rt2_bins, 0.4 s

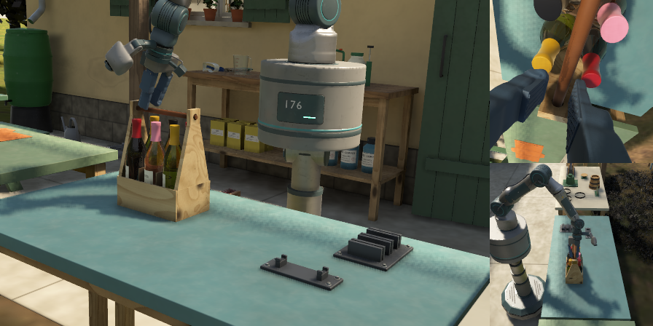R 474 -366 287, -12 -34 -93, 95 -31 -1, 26. Base. Camera 1917 372 514, -93 -29 -23, -30 95 4

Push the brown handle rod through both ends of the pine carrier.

0 116 157 180 128 128 128 68 128 128 128
